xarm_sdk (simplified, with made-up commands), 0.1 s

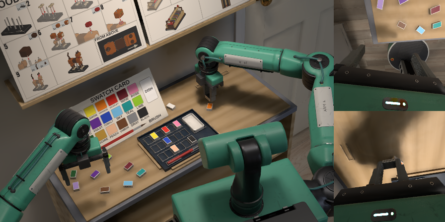R 693 -155 54, 0 0 -100, -97 -23 0, 29. L 401 341 167, 0 0 -100, 0 -100 0, 110. Base. Camera -605 333 1331, 70 -17 -70, -32 -95 -8
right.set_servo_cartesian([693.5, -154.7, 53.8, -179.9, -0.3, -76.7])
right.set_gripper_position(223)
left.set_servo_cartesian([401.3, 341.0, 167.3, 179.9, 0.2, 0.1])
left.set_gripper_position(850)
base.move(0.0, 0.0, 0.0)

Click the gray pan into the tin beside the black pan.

right.set_servo_cartesian([654.9, -116.8, 54.9, -180.2, 0.0, -76.7])
right.set_gripper_position(138)
left.set_servo_cartesian([401.2, 340.9, 167.3, 179.9, 0.2, 0.1])
base.move(0.0, -0.2, 0.0)
